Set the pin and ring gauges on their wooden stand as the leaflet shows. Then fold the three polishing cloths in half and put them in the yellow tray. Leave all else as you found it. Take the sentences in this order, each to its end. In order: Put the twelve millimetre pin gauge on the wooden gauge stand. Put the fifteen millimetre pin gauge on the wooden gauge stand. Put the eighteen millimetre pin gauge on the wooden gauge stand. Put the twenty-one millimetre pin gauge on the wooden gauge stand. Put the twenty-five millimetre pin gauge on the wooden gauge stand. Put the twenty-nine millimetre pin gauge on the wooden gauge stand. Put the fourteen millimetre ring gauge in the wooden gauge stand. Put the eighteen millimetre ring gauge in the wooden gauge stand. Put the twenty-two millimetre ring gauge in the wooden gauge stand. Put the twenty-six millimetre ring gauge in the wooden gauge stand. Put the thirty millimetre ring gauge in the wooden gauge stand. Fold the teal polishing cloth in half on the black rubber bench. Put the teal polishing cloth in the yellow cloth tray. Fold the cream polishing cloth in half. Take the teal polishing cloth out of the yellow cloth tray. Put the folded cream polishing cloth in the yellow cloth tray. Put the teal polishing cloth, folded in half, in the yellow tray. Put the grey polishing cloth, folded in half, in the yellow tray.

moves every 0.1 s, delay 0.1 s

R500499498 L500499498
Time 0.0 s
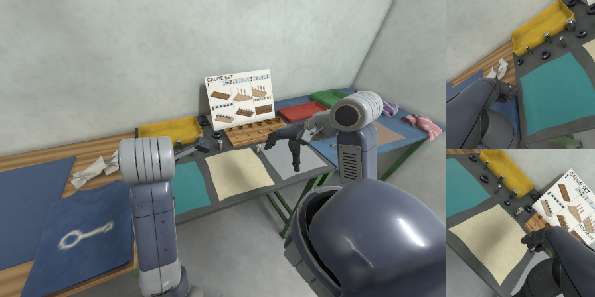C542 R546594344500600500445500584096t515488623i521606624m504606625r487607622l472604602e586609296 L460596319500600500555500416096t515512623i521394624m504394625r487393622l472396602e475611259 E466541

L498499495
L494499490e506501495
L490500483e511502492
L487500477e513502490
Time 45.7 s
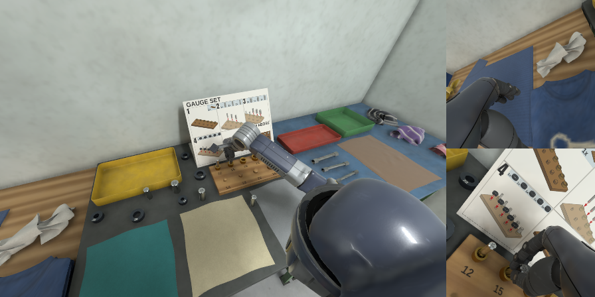C542 R510633383507600504467498594002t515538624i523550624m507561626r490543556l478542551e577605313 L360595239500600500571500429096t515512623i521394624m504394625r487393622l472396602e397598168 E466541

R501501499
hold
R501502499
R501503500
hold
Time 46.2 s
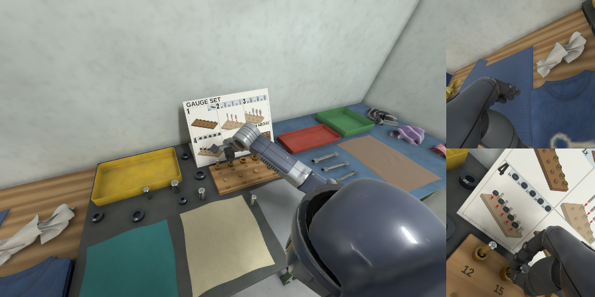C541 R510633383506600504467498594002t515538624i523550624m507561626r490543556l478542551e577606313 L360595239500600500571500429096t515512623i521394624m504394625r487393622l472396602e397598169 E466541

R501503499
hold
hold
R501500500
hold
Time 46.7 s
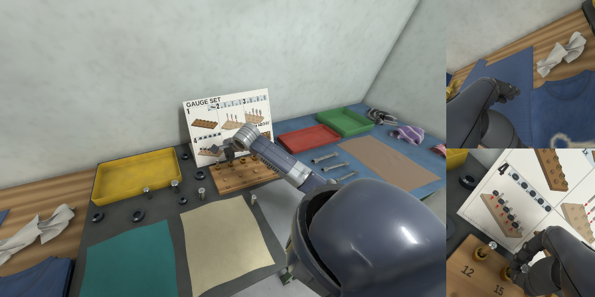C541 R510633383506600504467498594002t515538624i523550624m507561626r490543556l478542551e577606313 L360595239500600500571500429096t515512623i521394624m504394625r487393622l472396602e397598169 E466541

hold
R501500499
hold
hold
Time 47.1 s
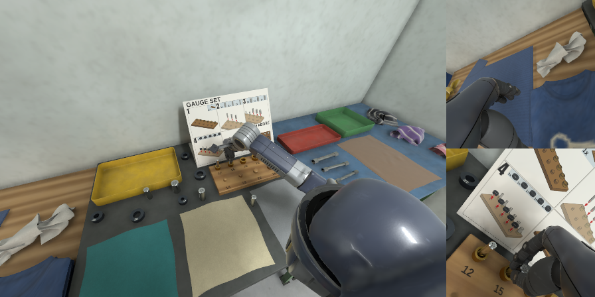C541 R510633383507600504467498594002t515538624i523550624m507561626r490543556l478542551e577606313 L360595239500600500571500429096t515512623i521394624m504394625r487393622l472396602e396598169 E466541

Rt499509497m499492496
Rt500499500m500499500
Rt500498500i500502500m500501500
Rt500497500i500503500m500502500
Rt500497500i500505500m500503499
Rt500493500i502514501m500507499r500499502l500499501
Rt500487500i500520500m500512499r500500504l501498505
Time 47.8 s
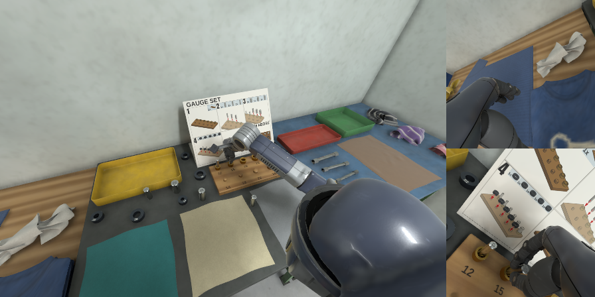C541 R510633383507600504467498594008t515535624i523553624m507564626r490543556l478542551e577606313 L360595239500600500571500429096t515512623i521394624m504394625r487393622l472396602e396598168 E466541

Rt500488500i500516501m499508500r500499504l500499503
Rm499502500r500497504l501498505
Rr500498504l500499504
R500496499r500499505l501499504
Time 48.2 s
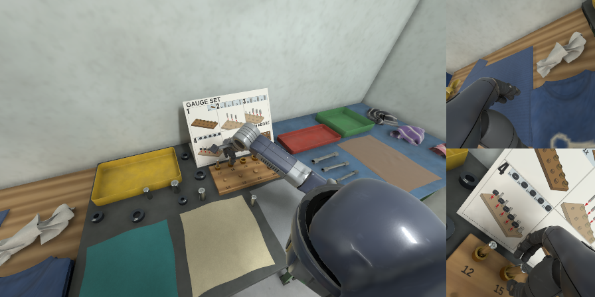C541 R510633383507600504467498594035t515523624i524572625m506574625r490541561l478540555e577606313 L360595239500600500571500429096t515512623i521394624m504394625r487393622l472396602e396598168 E466541

R500491499
R501483499
R501474500r500500501l500500501
R501476500
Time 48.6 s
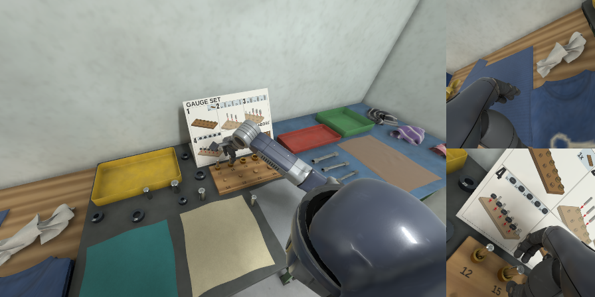C542 R510629383506600504467498594036t515521624i524572625m506572625r490540565l479539559e577604314 L360595239500600500571500429096t515512623i521394624m504394625r487393622l472396602e397598168 E466541

R501488499
hold
hold
R503500493500499500500
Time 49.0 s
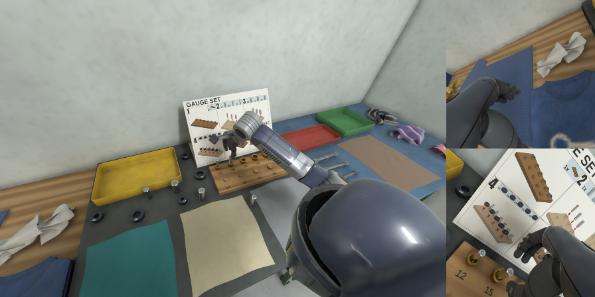C541 R510623383506600504467498594036t515521624i524572625m506572625r490540566l478539560e577601316 L360595239500600500571500429096t515512623i521394624m504394625r487393622l472396602e397598168 E466541

R507500486500498500500
R510499479500497501500e513504485
R512499473499496501500
R515499469499495501500
